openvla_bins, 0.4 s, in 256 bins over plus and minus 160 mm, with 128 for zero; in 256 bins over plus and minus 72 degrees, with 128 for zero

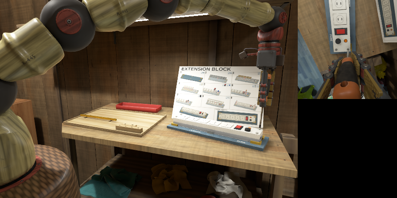R 413 8 723, 3 98 21, 63 -18 76, 26. Base. Camera 1130, -2 -98 -21

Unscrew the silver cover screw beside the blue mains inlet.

130 127 131 126 41 109 0 128 128 128
